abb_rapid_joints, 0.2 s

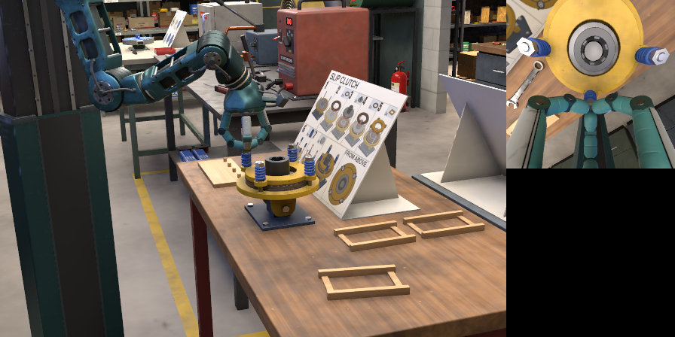R joints -31 9 108 31 -91 134, 375 240 144, 0 0 -100, -10 -99 0, 7, tips 0 -12 134, 10 6 135, -10 6 134. Torso joints 824. Base. Camera 1456 -641 529, -74 61 -29, 65 76 -4
MoveAbsJ [-30.6,8.8,108.3,31.0,-90.5,134.2], vmax, fine, tool0;
g_MoveTo 6.7;
Set_thumb [0.0,-11.5,134.3];
Set_index [10.0,5.8,134.5];
Set_middle [-10.3,5.9,134.3];
Set_torso [824.1];
Set_base [0.0,0.0,0.0];

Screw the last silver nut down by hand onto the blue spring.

MoveAbsJ [-35.3,5.1,111.5,13.7,-79.2,160.7], vmax, fine, tool0;
g_MoveTo 10.6;
Set_thumb [0.0,-13.7,137.5];
Set_index [11.5,7.2,137.2];
Set_middle [-11.6,6.4,137.1];
